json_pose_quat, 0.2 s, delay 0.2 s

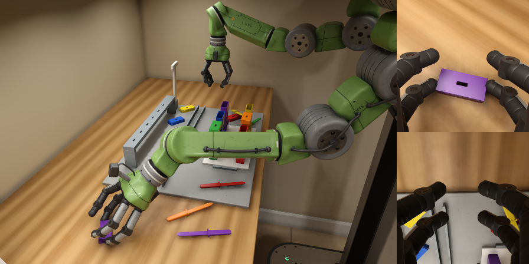R 508 -303 108, 0 0 -100, -100 0 0, 32, tips 18 -24 147, 18 24 146, -18 24 147, -18 -24 147. L 627 422 28, 62 45 -64, 59 -81 0, 48, tips 18 32 146, 18 -32 147, -18 -36 147, -18 34 147. Base. Camera 297 865 549, 21 -85 -49, -97 -24 0
{"right": {"position": [0.508, -0.303, 0.108], "rotation": [0.000, -0.707, 0.707, 0.001], "gripper": 0.032, "thumb": [0.018, -0.024, 0.147], "index": [0.018, 0.024, 0.146], "middle": [-0.018, 0.024, 0.147], "ring": [-0.018, -0.024, 0.147]}, "left": {"position": [0.627, 0.422, 0.028], "rotation": [0.131, -0.861, -0.280, -0.404], "gripper": 0.048, "thumb": [0.018, 0.032, 0.146], "index": [0.018, -0.032, 0.147], "middle": [-0.018, -0.036, 0.147], "ring": [-0.018, 0.034, 0.147]}, "base": [0.000, 0.000, 0.000]}

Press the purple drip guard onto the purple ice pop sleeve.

{"right": {"gripper": 0.033, "index": [0.018, 0.024, 0.147]}, "left": {"position": [0.628, 0.421, 0.026], "rotation": [0.131, -0.861, -0.280, -0.403], "index": [0.018, -0.033, 0.146], "middle": [-0.018, -0.012, 0.142], "ring": [-0.018, 0.012, 0.141]}, "base": [0.000, 0.000, -0.001]}
